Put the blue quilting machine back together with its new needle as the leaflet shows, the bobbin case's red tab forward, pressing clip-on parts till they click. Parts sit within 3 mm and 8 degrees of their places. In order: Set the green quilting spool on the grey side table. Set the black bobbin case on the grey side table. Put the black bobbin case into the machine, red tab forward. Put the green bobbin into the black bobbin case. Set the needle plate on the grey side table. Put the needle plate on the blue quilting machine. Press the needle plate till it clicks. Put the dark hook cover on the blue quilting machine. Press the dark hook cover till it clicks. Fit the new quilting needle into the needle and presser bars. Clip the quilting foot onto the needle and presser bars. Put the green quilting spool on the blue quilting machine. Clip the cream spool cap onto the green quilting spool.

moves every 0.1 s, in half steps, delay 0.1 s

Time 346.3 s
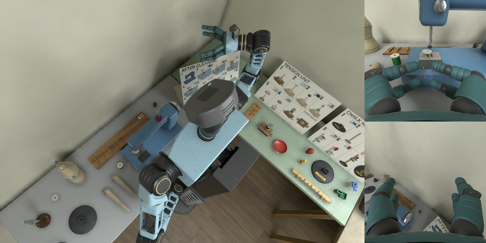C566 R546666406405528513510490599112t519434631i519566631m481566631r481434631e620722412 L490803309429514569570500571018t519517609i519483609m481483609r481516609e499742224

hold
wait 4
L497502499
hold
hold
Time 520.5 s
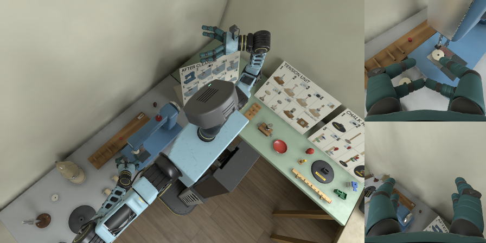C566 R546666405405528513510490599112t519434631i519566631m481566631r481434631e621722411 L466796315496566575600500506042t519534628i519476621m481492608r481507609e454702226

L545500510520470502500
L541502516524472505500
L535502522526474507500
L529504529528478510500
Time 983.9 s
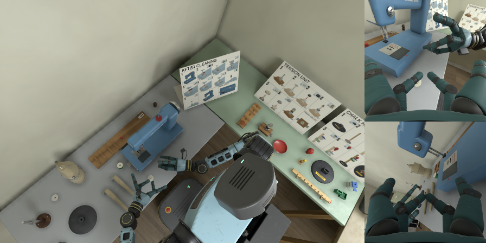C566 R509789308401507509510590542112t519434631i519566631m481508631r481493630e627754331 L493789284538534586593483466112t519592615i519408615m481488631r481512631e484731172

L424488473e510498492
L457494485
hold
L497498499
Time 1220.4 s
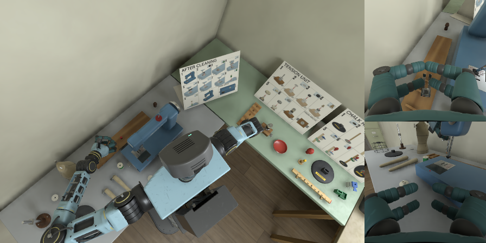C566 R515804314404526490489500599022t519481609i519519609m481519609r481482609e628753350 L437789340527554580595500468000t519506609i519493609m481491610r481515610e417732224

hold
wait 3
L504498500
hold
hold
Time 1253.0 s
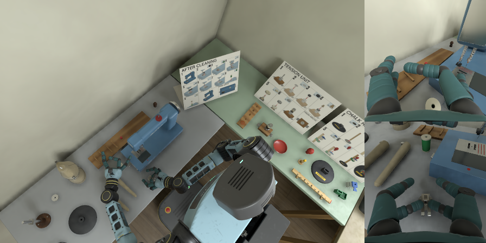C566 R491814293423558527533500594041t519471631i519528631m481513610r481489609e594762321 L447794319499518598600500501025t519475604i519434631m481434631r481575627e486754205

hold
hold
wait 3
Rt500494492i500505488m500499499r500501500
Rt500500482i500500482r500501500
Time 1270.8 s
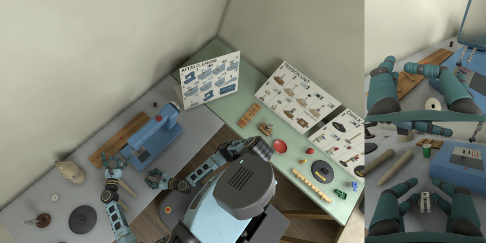C566 R493813293415544528531500595026t519479631i519521631m481521631r481479631e598762320 L447794319499518598600500501025t519475604i519434631m481434631r481575627e486754205

Rm500501500
Rm500501500
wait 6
R503498497
hold
hold
R503498497
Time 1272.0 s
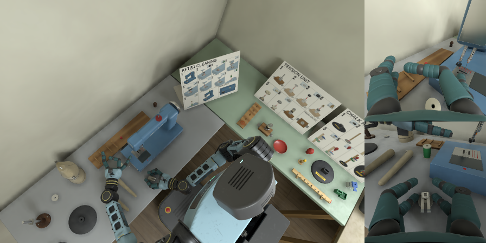C566 R493813292415544528531500595026t519479631i519521631m481521631r481479631e598762320 L447794319499518598600500501025t519475604i519434631m481434631r481575627e486754205

hold
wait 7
Rt500504500i500496500m500495500r500505500
hold
Rt500504500m500495500r500505500
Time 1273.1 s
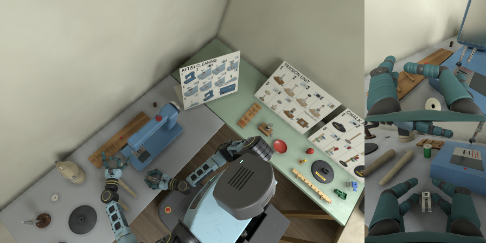C566 R493813292415544528531500595025t519479631i519520631m481521631r481479631e598762320 L447794319499518598600500501025t519475604i519434631m481434631r481575627e486754205

Rt500504500i500496500m500495500r500505500
Rt500504500i500496500m500495500r500504500
Rt500504500i500496500m500499500r500501500
Rt500501499i500498499m500496498r500504498
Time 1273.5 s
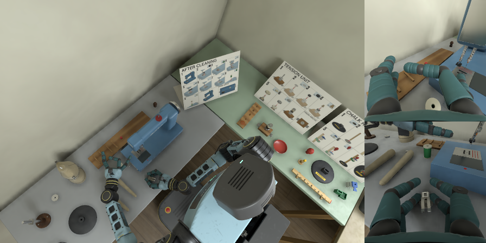C566 R493813292415544528531500595015t519485631i519516631m481516631r481484631e598762320 L447794319499518598600500501025t519475604i519434631m481434631r481575627e486754205

Rt500503498i500494497m500491496r500509496
Rt500505497i500490495m500486494r500514494
Rt500505498i500491496
Ri500494498
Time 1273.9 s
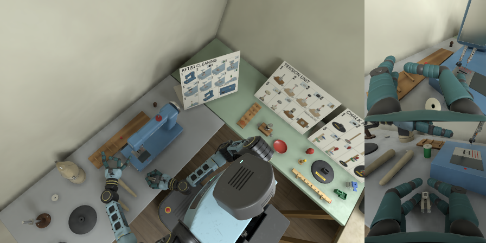C566 R493813292415544528531500595002t519490629i519508628m481512630r481488630e598762320 L447794319499518598600500501025t519475604i519434631m481434631r481575627e486754205

Rt500502500
Rt500503500i500497500m500494499r500506499
Rt500496503i500507505m500506504r500494504
Rt500497502i500503503m500502502r500498502
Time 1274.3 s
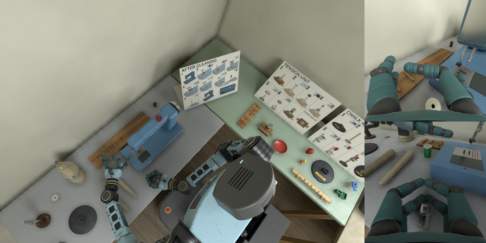C566 R493813292415544528531500595000t519491629i519505627m481506628r481494628e598762320 L447794319499518598600500501025t519475604i519434631m481434631r481575627e486754205

Rt500496502i500507503m500506502r500494502
Ri500504501
hold
hold
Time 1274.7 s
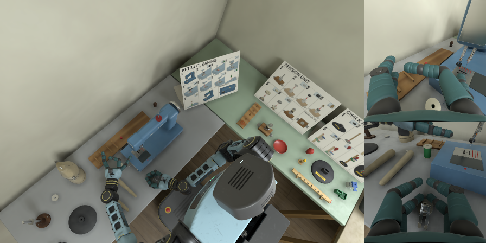C566 R493813292415544528531500595008t519487631i519512631m481512631r481488631e598762320 L447794319499518598600500501025t519475604i519434631m481434631r481575627e486754205

hold
R503488501t500496500i500504500m500504500r500496500
R504476500t500485500i500516500m500515500r500485500
R512464497497500493500t500485500m500515500
R519460494496500484500i500512500
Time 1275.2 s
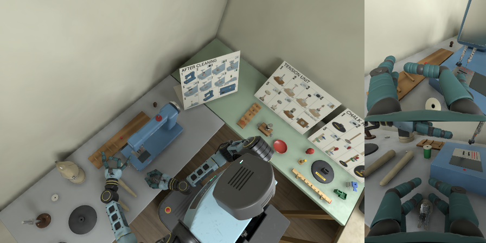C566 R494811292415544528531500595024t519479631i519520631m481520631r481480631e599762321 L447794319499518598600500501025t519475604i519434631m481434631r481575627e486754205

R527458491493500477500
R529462491492500475500
R522472491
R514484497496500491500
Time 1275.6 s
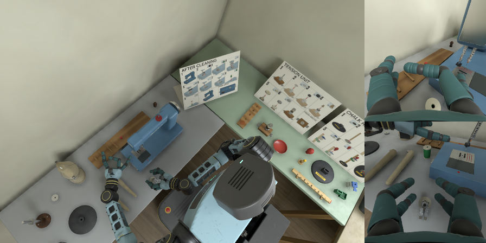C566 R497805291420553526531500595040t519472631i519528631m481528631r481473631e601762322 L447794319499518598600500501025t519475604i519434631m481434631r481575627e486754205

hold
hold
hold
hold
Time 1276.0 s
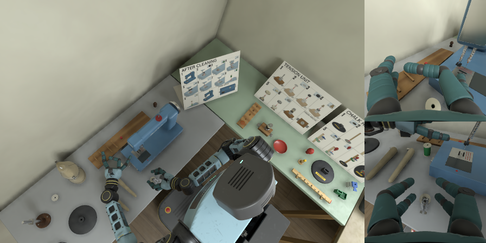C566 R498804291422557526531500595040t519472631i519528631m481528631r481472631e601762323 L447794319499518598600500501025t519475604i519434631m481434631r481575627e486754205

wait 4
Rr500499500
Rt500496501i500505501m500505501r500495501
Rt500484503i500517503m500516503r500483503
Rt500473502i500529502m500529502r500471502
Rt500471499i500533499m500533499r500467499
Rt500476497i500525497r500475497
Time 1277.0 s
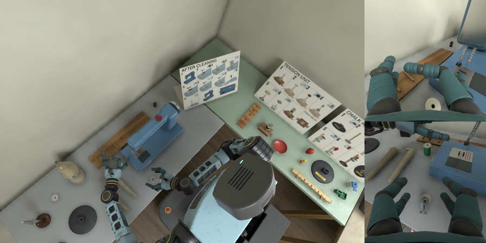C566 R498804291422557526531500595089t519447634i519552634m481552634r481448634e601762323 L447794319499518598600500501025t519475604i519434631m481434631r481575627e486754205

Rm500514497
Rr500494499
hold
R502500499t500505500i500495500m500495500r500505500
R502508499505506511500t500512500i500488500m500488500r500512500e497502493
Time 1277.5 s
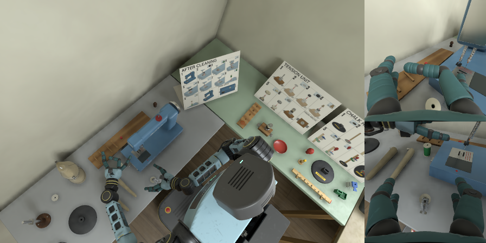C566 R498804291422557526531500595112t519434631i519566631m481565631r481434631e601762323 L447794319499518598600500501025t519475604i519434631m481434631r481575627e486754205

R504516498509512522500t500512500i500488500m500488500
R507524495514518533500t500511500i500489500m500489500r500511500
R509528494515520537500t500511500i500489500m500489500r500511500
R510530492516520539500t500511497i500489497m500489496r500511498
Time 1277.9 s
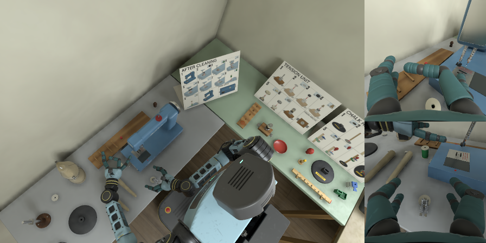C566 R499806291418547533537500593089t519448631i519553631m481552631r481447631e601763318 L447794319499518598600500501025t519475604i519434631m481434631r481575627e486754205

R508528493517518536500t500511491i500489492m500489491r500511493
R506520493513514527500t500514485i500486486m500485485r500512487
R505510496509508516500t500515484i500484484m500485484r500516483
Rt500512487i500487486m500487486r500513485
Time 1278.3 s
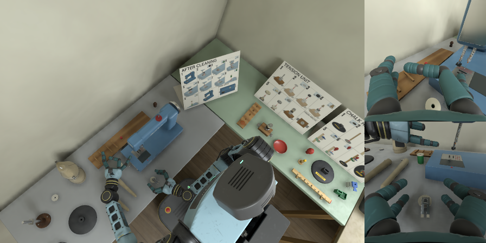C566 R499810290415529544546500589062t519462623i519540625m481539624r481459626e599764312 L447794319499518598600500501025t519475604i519434631m481434631r481575627e486754205

Rt500509491i500491489m500491490r500510489
Rt500508495i500492493m500492494r500508493
Ri500492496m500492497r500508496
Rt500504500i500497499m500497499r500503498
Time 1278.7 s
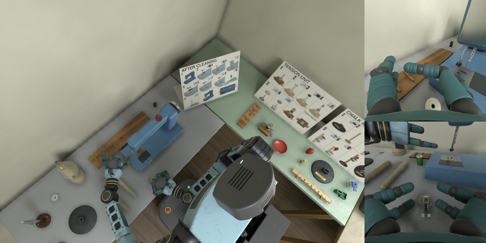C566 R499810290415526546547500588032t519477609i519525610m481524610r481475610e598764311 L447794319499518598600500501025t519475604i519434631m481434631r481575627e486754205

Rt500503500i500496500m500496500r500505499
Rt500502499i500496498m500496498r500504498
Rt500501500i500499500m500499500r500501500
Rt500503499i500496498m500496498r500504498
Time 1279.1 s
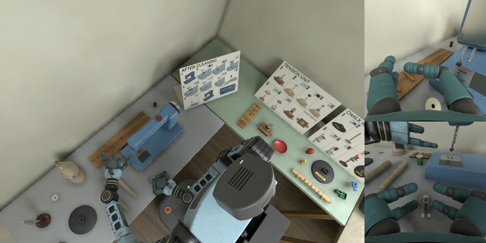C566 R499810290415526546547500588021t519482609i519519608m481518608r481481608e598764311 L447794319499518598600500501025t519475604i519434631m481434631r481575627e486754205

Rt500500501i500500501m500500501r500501501
hold
Rm500501501
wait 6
R501508502
R499518503
R497522503
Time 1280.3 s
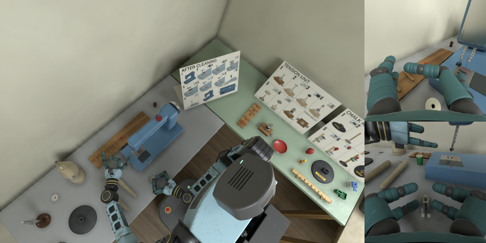C566 R499811290415526546547499588022t519481609i519519609m481519609r481481609e598764311 L447794319499518598600500501025t519475604i519434631m481434631r481575627e486754205

R499520503
R501514502
hold
hold
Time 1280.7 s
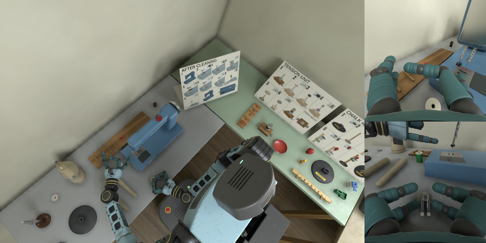C566 R499814290415526546547500588022t519481609i519519609m481519609r481481609e597764310 L447794319499518598600500501025t519475604i519434631m481434631r481575627e486754205

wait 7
R504498498
R504496498
hold
hold
hold
